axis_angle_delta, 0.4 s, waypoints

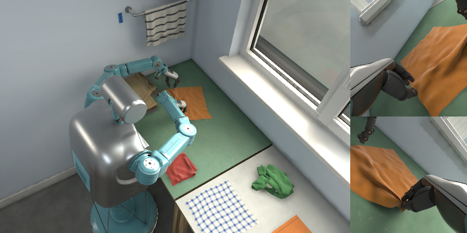R 538 109 853, 0 0 -100, 97 -25 0, 0, tips 15 37 126, 23 50 126, 4 51 126. L 649 329 854, 0 0 -100, -85 52 0, 21, tips 15 -28 125, 22 -63 128, 3 -64 127. Base. Camera -193 -743 2218, 40 48 -78, 80 -60 3

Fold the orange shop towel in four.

right position: 0.0 0.0 0.0; thumb: 0.1 1.8 -0.6; index: -0.3 -1.1 -0.5; middle: 0.0 -0.6 -0.3
left position: -1.1 0.3 -0.3; rotation: 0.01 -0.01 1.00 5.6; gripper: 5.9; thumb: 0.0 1.8 -0.1; index: -0.1 -2.0 -0.2; middle: 0.0 -1.9 -0.1
base: 0.0 0.0 0.0
